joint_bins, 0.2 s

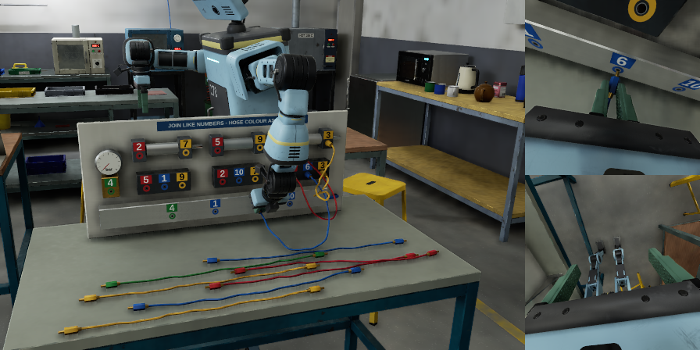R joints 97 35 -79 121 -85 100 -94, 346 -120 326, 0 0 -100, 0 -100 0, 110. L joints -10 103 -67 112 5 37 6, 59 404 75, 3 -74 -67, -100 -6 1, 13. Torso joints 516. Base. Camera 580 1835 671, -33 -89 -30, -94 34 1

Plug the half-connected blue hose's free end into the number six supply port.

128 128 128 128 128 128 128 255 129 129 125 131 134 123 125 1 128 128 128 128
